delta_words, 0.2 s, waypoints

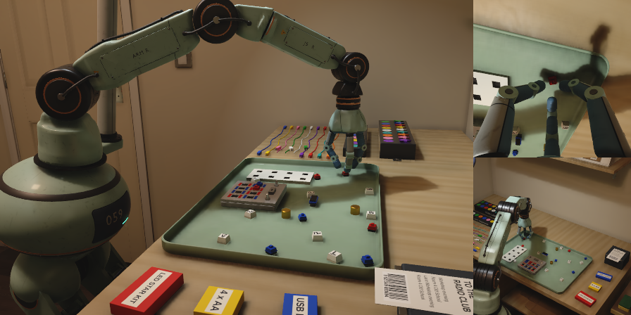R 277 313 1012, 0 100 0, 81 0 -58, 26, tips 0 -21 146, 18 11 146, -18 10 147. Base. Camera 352, -1 27 96, 100 4 0

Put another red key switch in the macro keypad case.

R right 2 down 8 ccw 9 open 1t500500500i499500500m500500500 B500500500
